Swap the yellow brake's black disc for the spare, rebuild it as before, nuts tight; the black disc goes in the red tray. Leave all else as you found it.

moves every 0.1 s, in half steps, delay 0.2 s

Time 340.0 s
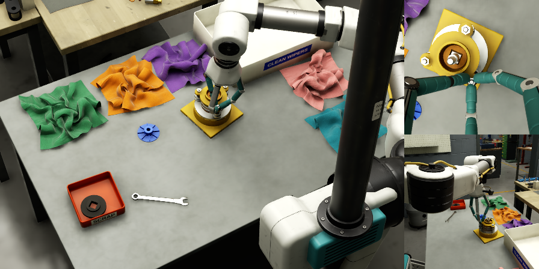C555 R528846509498600509550509414006t500491699i508505699m492504699e618770499

R498500498497646514500
R498500498497648514500
R498500498497648512500m508495497
R498500498497648514500e499518496
R498500498497646514500
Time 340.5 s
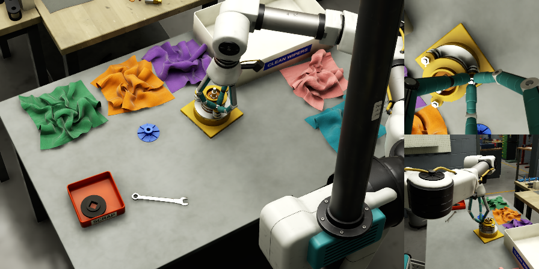C555 R528846509498600509451507413006t500491699i509505699m492504699e618774499

R500500498497640514500
R501500496498602510500
Rt500505498i493498498m505496498
R498498498t500502499i498499499m502499499
R498494498t500499500i501500500m499500500
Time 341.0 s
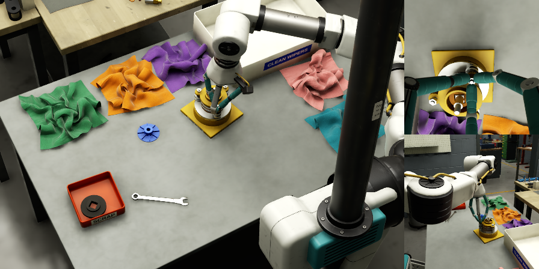C555 R528846509497600509401499485006t500491699i508505699m492505699e618777498

R498488498t500499500i502500500m499500500
R498482498t500498500i502501500m499501500
Rt500498500m498501500
Rt500498500
Ri501501500
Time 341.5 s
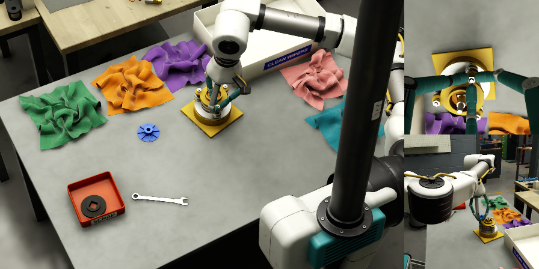C555 R528844509498600509400498491010t500488699i511506699m491505699e618777498

R500496498t500499500m499501500
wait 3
R498498498501456494500
R498498498502410490500
R498498498503374488500
R500498498503362486500
